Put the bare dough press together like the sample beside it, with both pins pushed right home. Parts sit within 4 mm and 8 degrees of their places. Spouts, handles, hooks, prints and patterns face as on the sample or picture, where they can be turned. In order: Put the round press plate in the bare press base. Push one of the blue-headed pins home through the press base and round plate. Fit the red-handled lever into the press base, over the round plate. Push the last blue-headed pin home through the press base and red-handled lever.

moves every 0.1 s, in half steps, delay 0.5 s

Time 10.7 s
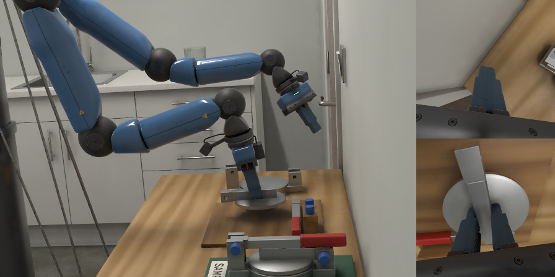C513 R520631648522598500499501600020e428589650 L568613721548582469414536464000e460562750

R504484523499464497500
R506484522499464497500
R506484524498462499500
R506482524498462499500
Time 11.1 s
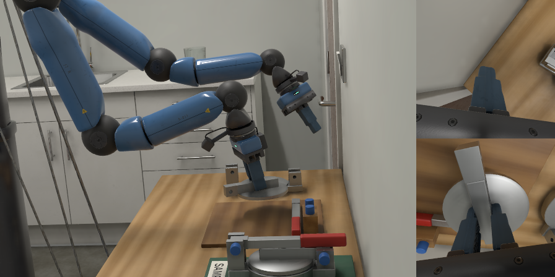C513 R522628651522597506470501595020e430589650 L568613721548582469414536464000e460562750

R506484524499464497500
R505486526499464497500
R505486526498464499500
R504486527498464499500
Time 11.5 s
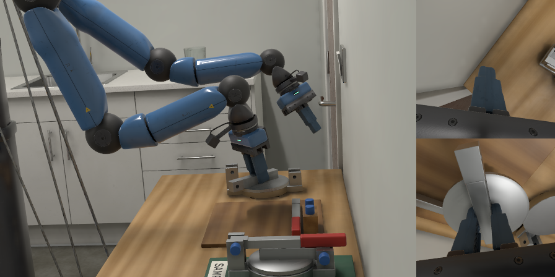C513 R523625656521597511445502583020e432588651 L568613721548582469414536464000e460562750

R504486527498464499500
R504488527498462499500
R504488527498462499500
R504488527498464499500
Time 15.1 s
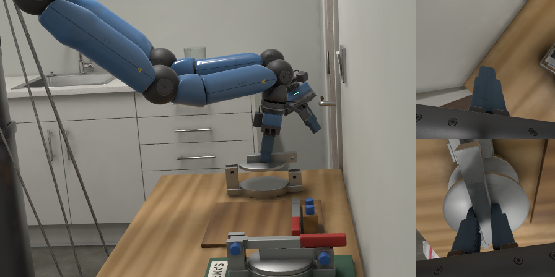C513 R529625698479598501495500400020e465564672 L568613721548582469414536464000e460562750

hold
hold
hold
hold
R498494499
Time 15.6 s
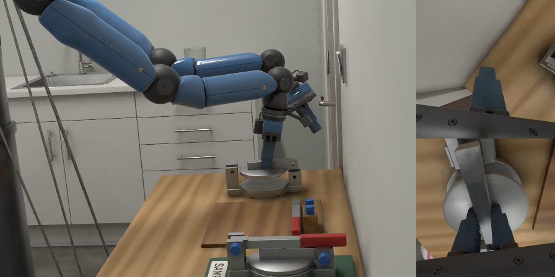C513 R529629698479598501495500400020e465564672 L568613721548582469414536464000e460562750

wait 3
R500498500
R499500502
R499500502498500499500
R499500502
R497508501
R497518501
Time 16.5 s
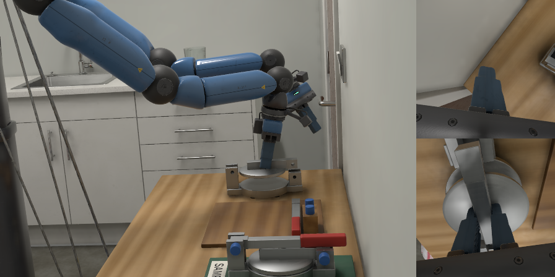C513 R528629698479598501495500400020e465564672 L568613721548582469414536464000e460562750

R498522499
R500522500
R503518499
R504512500
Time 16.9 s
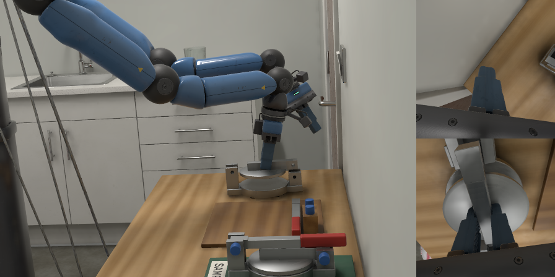C513 R529630699479598500495499400020e465564673 L568613721548582469414536464000e460562750

R502504501
R500500500
hold
hold
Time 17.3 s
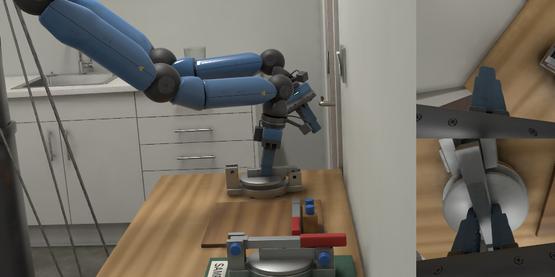C513 R528635699479598500495499400020e466563673 L568613721548582469414536464000e460562750

R498502499500500500512
hold
hold
hold
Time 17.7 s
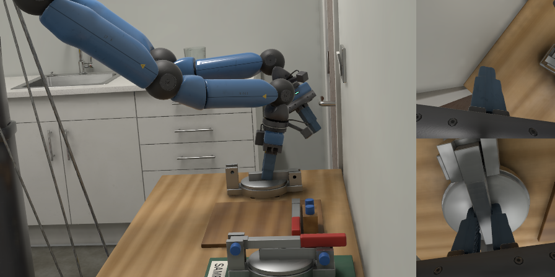C513 R529637699479598501495500400020e467562673 L568613721548582469414536464000e460562750

hold
hold
hold
hold
R502484501
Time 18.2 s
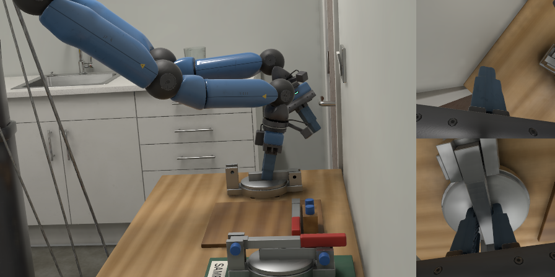C513 R529637699479598501495500400029e467562673 L568613721548582469414536464000e460562750

R503466499499500497500
R505450493497504490500
R508442486496506483500
R508452475493510476500
R508470462490512470500
R508482452491512468500
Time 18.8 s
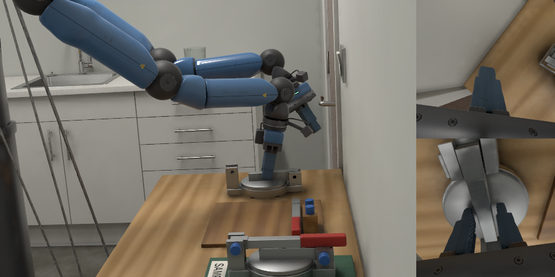C513 R529635699479598501495500400032e467562673 L568613721548582469414536464000e460562750

R510486442491512468500
R512492436489512468500
R513496430489512468500
R511498423491512468500
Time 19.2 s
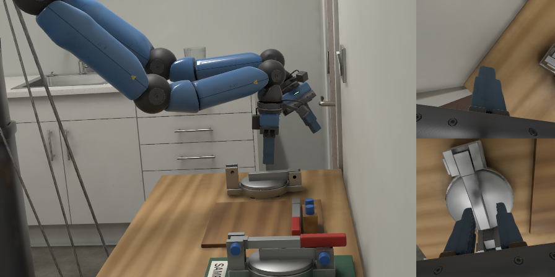C513 R531625694494600497489497401032e460570671 L568613721548582469414536464000e460562750

R511500418490512466500
R512502415490512466500
R514502411489512468500
R514502406489510468500
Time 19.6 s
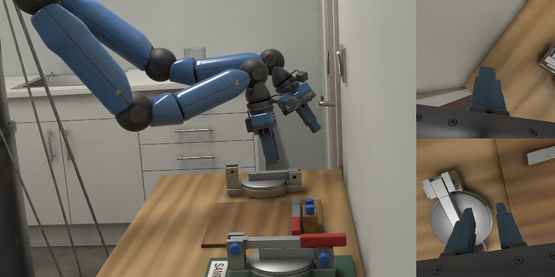C513 R533622681518598490479494402032e449579666 L568613721548582469414536464000e460562750

R512502406490510466500
R512502406490510466500
R511502407490510466500
R510498409490510466500
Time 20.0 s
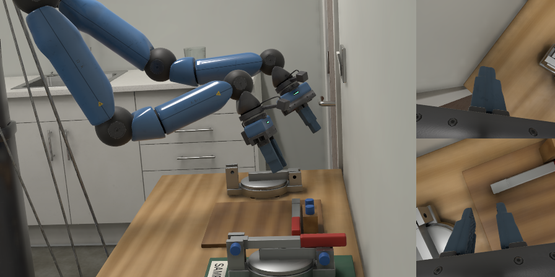C513 R536622663541589480468494405032e437586659 L568613721548582469414536464000e460562750

R510496416491510468500
R507496438493508476500
R505496461495504485500
R501498481
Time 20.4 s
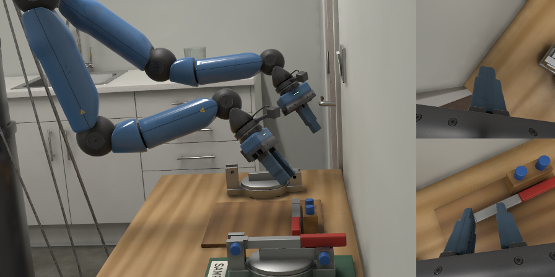C513 R539623642560575470459496409032e426590654 L568613721548582469414536464000e460562750

R500500496499500497500
hold
hold
R510506497
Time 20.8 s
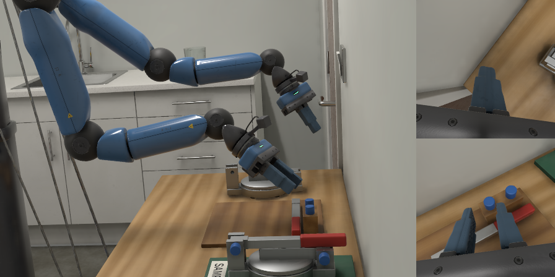C513 R541622626571559462453500411032e420591651 L568613721548582469414536464000e460562750

R518514492
R527522487500502500500
R534526485
R529522488
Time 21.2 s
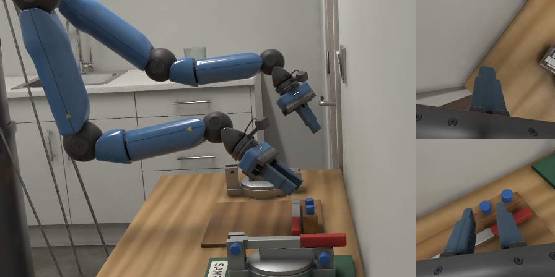C513 R541622625572557462453500412032e419592650 L568613721548582469414536464000e460562750

R518516492
R508508497
hold
R498498499
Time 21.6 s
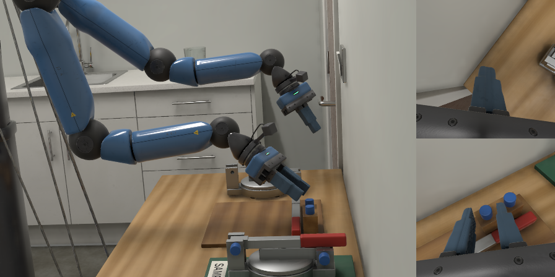C513 R546626623572557461453500412032e422591650 L568613721548582469414536464000e460562750

hold
R500500500500500500468
hold
hold
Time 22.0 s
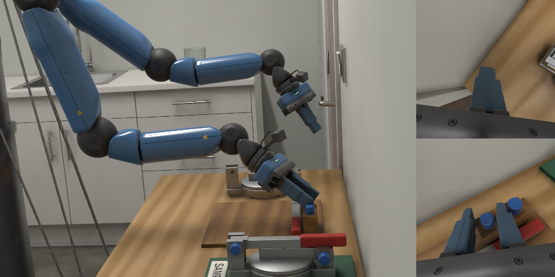C513 R550629621572557461453500412032e427590649 L568613721548582469414536464000e460562750

hold
hold
hold
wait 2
R500488500 L494506500497496501500
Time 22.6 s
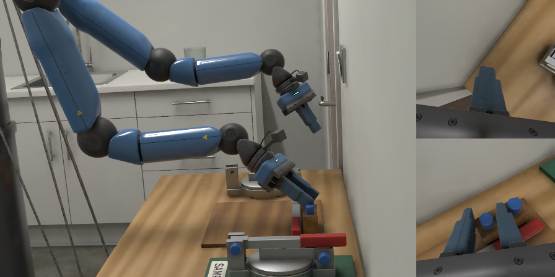C513 R549629621572557461453500412031e427590649 L568613721548582469414536464000e460562750

R500474500 L486514497495490502500
R497458501 L476526495490484504500
R498444499 L468536494486478507500
R500438500 L459544495483474510500
R500440500502500501500 L455544493483472510500
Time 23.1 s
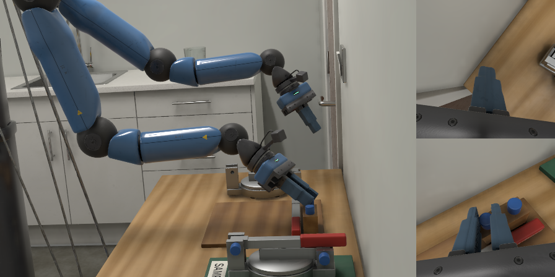C513 R549629621572557461453500412018e427590649 L568613721548582469414536464000e460562750

R499462504514504503500 L455544493483472510500
R498488506526508506500 L457542489483472510500
R499500508531510508500 L462538487485472511500
R497502512533510509500 L467534487485472511500
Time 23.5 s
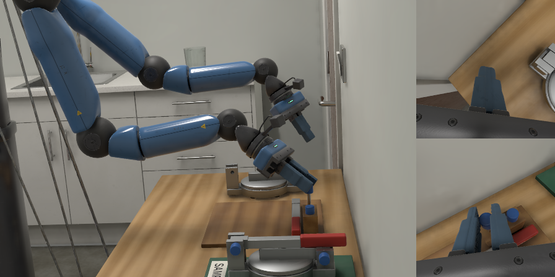C513 R549619621572557461453500412018e427590649 L562620720548582468419528449000e455567750

R497504518533508509500 L474528485486474509500
R497504523535510510500 L481522484486476507500
R498506527535510510500 L490516477491484505500
R499508530533510509500 L495518474496492505500
